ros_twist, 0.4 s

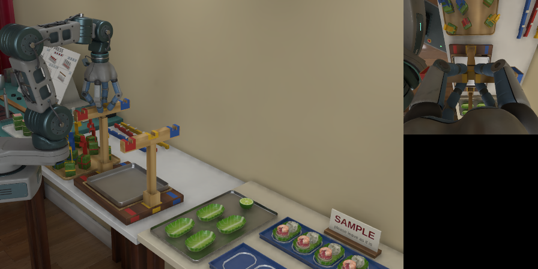R 398 89 285, 0 0 -100, 95 -32 0, 30, tips 0 -23 157, 23 0 157, 0 26 157, -26 0 157. Base. Camera 267 -1558 879, 26 88 -39, 96 -27 3

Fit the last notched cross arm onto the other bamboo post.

twist: {linear: {x: -0.001, y: 0.000, z: -0.023}, angular: {x: 0.00, y: 0.00, z: 0.00}}
gripper: {position: 0.026}
thumb: {thumb_x: 0.000, thumb_y: -0.043, thumb_z: 0.019}
index: {index_x: 0.058, index_y: 0.000, index_z: 0.028}
middle: {middle_x: 0.008, middle_y: 0.060, middle_z: 0.031}
ring: {ring_x: -0.062, ring_y: 0.000, ring_z: 0.031}
cmd_vel: {linear: {x: 0.000, y: 0.000}, angular: {z: 0.000}}
